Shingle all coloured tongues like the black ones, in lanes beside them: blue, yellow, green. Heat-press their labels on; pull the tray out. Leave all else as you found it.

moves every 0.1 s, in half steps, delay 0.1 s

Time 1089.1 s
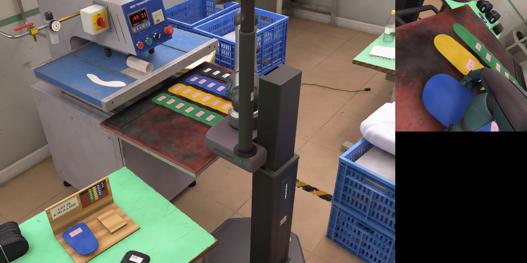C535 R536782728494600503443499418089t515492624i521595625m504596625r488594621l472591609e540669690

Rt500496499i500504500m500505500r500505500l500504498
Rt500493498i500514498m500511499r500512499l500510496
Rt500490495i500515496m500514497r500515497l500515492
Rt500494497i500510496r500513497
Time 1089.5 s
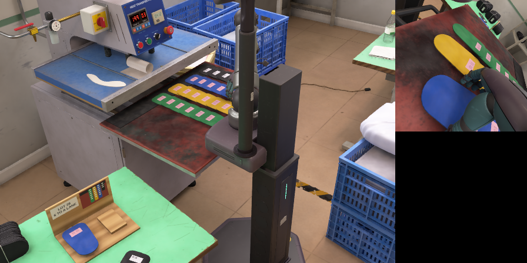C535 R536782728494600503443499418096t515487623i521602625m504602625r488600621l472595607e540669690

Rt500499499i500503498r500507498l500508495
Ri500505497l499505497
hold
Rl500501499
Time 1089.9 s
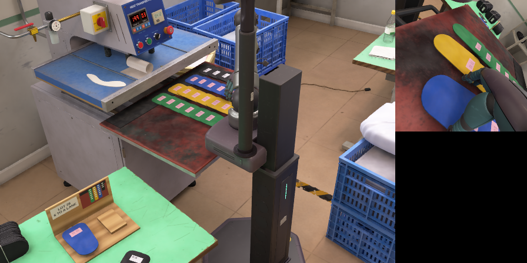C535 R536782728494600503443499418096t515482621i521608623m504612623r488612619l472608599e540669690

hold
hold
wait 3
R501492496
R503482495
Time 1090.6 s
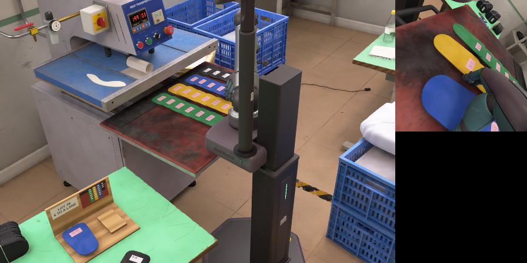C535 R536782728494600503443499418096t515482620i521610623m504612623r488613619l472609598e540669690

R498462488
R486442478
R460438461
R425450442
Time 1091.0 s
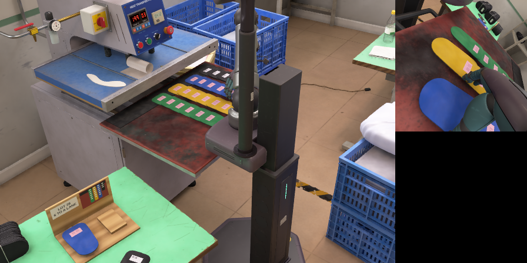C535 R535777727494600503443499418096t515482620i521610623m504612623r488613619l472609598e540666687

R395470425500502500500
R379486416
R377494412500504500500e453462448
R376498409
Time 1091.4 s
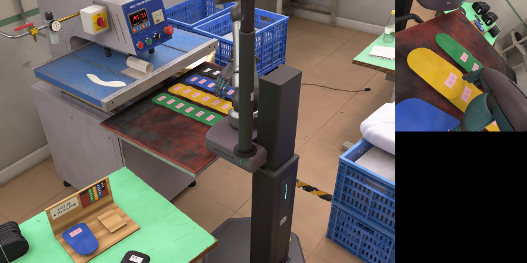C535 R521771717494600503442499418096t515482620i521610623m504612623r488613619l472609598e535658678

R379500406498504500500
R380500401
R384500399498504500500
R386500396
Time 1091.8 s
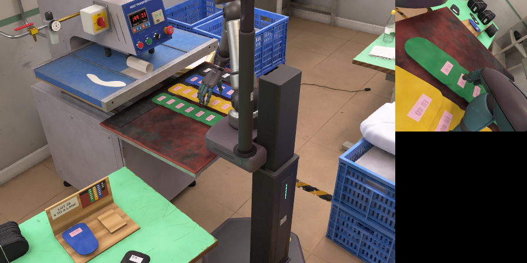C535 R501771702494600503441499419096t515482620i521610623m504612622r488613619l472609598e528653670

R389500394500504498500
R393500391
R394500389500504500500
R398500386
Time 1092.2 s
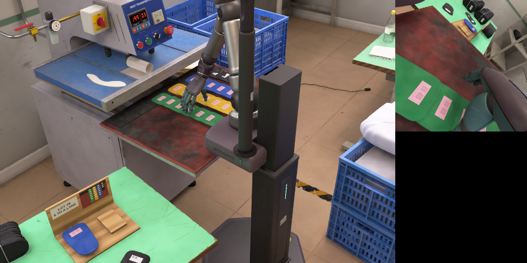C535 R482771686496600503439499420096t515482620i521610623m504612622r488613619l472609598e523649663

R400500385498504500500
R401500383498504500500e467494466
R403500383e463496467
R406500378500504500500e463498469
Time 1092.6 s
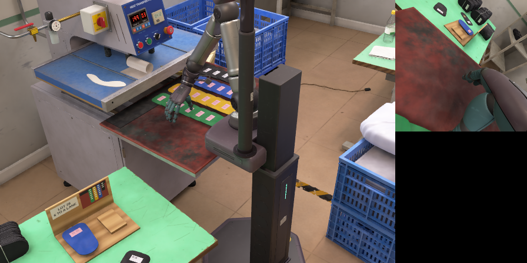C535 R465772668496600502438499422096t515482620i521610623m504612622r488613619l472609598e519648658

R408498378e462500473
R412500377500504500500e461502477
R414500374498504500500e457506478
R413500372
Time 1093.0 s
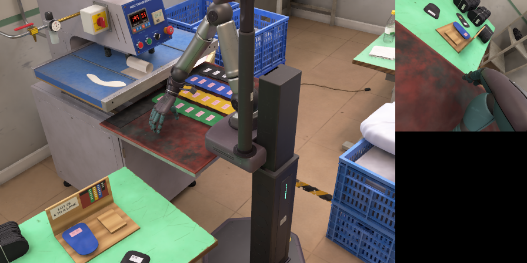C535 R450772649497600502436500423096t515482620i521610623m504612622r488613619l472609598e512648653

R415498372498504500500
R417498372
R421498371498504500500
R423500369
